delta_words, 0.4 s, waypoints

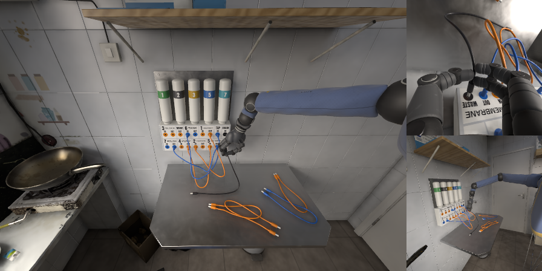R 139 561 718, -29 95 10, -94 -27 -21, 0, tips 0 -12 159, 15 10 160, -15 9 160. Base. Head 7 31. Camera 772, 0 52 86, 100 0 0

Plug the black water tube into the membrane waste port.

R left 3 down 6 away 9 tipaway 0 open 1t500504498i500498498m500497498 B500500499 E495504
